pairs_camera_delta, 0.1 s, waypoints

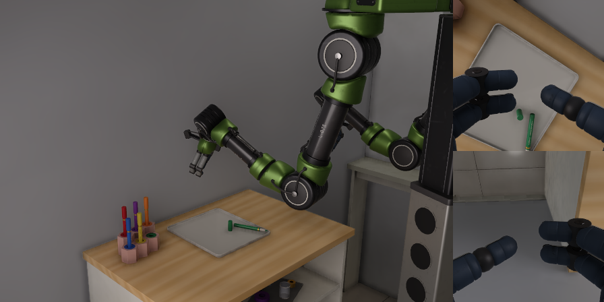R 387 -3 1897, -6 93 35, -67 23 -71, 18, tips 0 -18 129, 12 17 131, -12 17 131. L -90 67 1671, -29 82 49, 34 -39 86, 19, tips 0 19 130, 12 -18 131, -12 -17 131. Base. Camera 781, 1 -95 -31

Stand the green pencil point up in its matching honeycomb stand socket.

R: position x=-1 y=+0 z=-1 rotation rx=+0.0 ry=+0.1 rz=+0.2 grip=+1 thumb thumb_x=+0 thumb_y=+1 thumb_z=+0 index index_x=+0 index_y=+0 index_z=+0 middle middle_x=+0 middle_y=+0 middle_z=+0 | L: position x=-1 y=+0 z=-1 rotation rx=+0.3 ry=+0.1 rz=-0.1 grip=-1 thumb thumb_x=+0 thumb_y=+0 thumb_z=+1 index index_x=+0 index_y=+0 index_z=+0 middle middle_x=+0 middle_y=+0 middle_z=+0 | base forward=-17 left=+50 turn_left=+5.4
